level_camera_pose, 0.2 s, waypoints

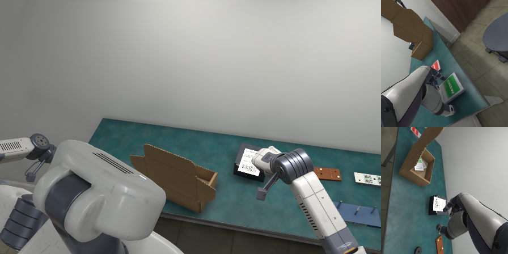R 217 817 620, 30 93 23, -62 0 79, 21, tips 15 22 124, 15 72 125, 6 43 74, -10 40 66, -22 39 60. L -445 1011 760, 4 98 22, -98 0 20, 51, tips 15 -2 124, 15 -92 126, 6 -44 74, -10 -40 66, -21 -39 60. Camera 1028, -2 70 71, 100 3 0
R554704405530593523438500579021t500500500i500500500m500500500r500500500l500500500 L389753440504598522402500520051t500500500i500500500m500500500r500500500l500500500

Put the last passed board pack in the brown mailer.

Ri501500500r500500501 L389753440504598522402500520052m500500501r500500501l501500500
